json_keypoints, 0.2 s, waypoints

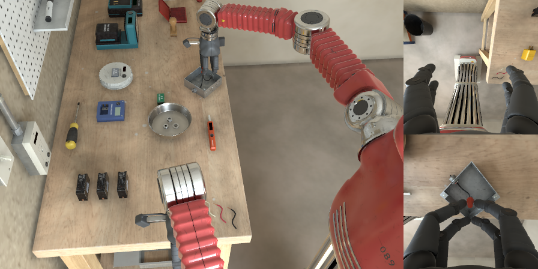R 349 -772 81, 0 0 -100, 6 -100 0, 13, tips 19 -14 146, 18 14 145, -18 8 143, -18 -8 143. L 470 -39 249, 0 0 -100, 0 -100 0, 126, tips 18 74 147, 18 -74 147, -18 -74 147, -18 74 147. Camera 468 302 1055, -6 -62 -78, -100 8 1
{"right": {"points": [348.9, -771.8, 200.8, 347.5, -756.0, 80.8, 349.6, -788.4, 80.9], "thumb": [18.6, -14.4, 145.6], "index": [18.4, 14.1, 144.9], "middle": [-18.4, 8.0, 143.1], "ring": [-18.4, -8.2, 142.8]}, "left": {"points": [469.8, -39.2, 369.5, 469.6, -112.2, 249.4, 469.5, 33.9, 249.5], "thumb": [18.4, 74.0, 146.6], "index": [18.4, -74.1, 146.5], "middle": [-18.4, -74.1, 146.5], "ring": [-18.4, 74.1, 146.5]}}

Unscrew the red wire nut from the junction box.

{"right": {"points": [350.4, -763.3, 203.5, 358.0, -746.2, 83.5, 343.7, -780.1, 83.5], "thumb": [18.6, -16.3, 145.5], "index": [18.4, 16.1, 144.8], "middle": [-18.4, 10.1, 143.1], "ring": [-18.4, -10.3, 142.8]}, "left": {"points": [469.8, -39.0, 369.2, 469.7, -112.0, 249.2, 469.7, 34.1, 249.2]}}
